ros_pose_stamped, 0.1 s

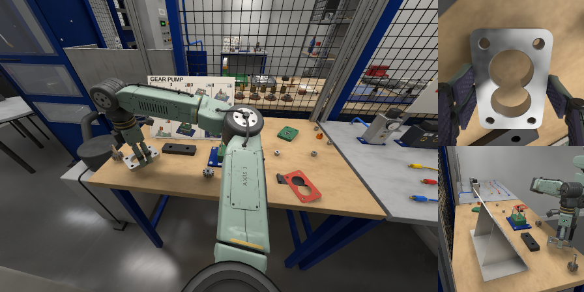R 592 389 910, 7 5 -100, 55 83 8, 74. Base. Camera 240 17 1296, 76 14 -63, 18 -98 0
pose: {position: {x: 0.5925, y: 0.3890, z: 0.9104}, orientation: {x: 0.287, y: 0.957, z: 0.036, w: 0.027}}
gripper: {position: 0.0738}
base: {forward: 0.0000, left: 0.0000, turn_left: 0.000}

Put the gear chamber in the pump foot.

pose: {position: {x: 0.6113, y: 0.3377, z: 0.9327}, orientation: {x: 0.349, y: 0.927, z: 0.117, w: 0.073}}
gripper: {position: 0.0640}
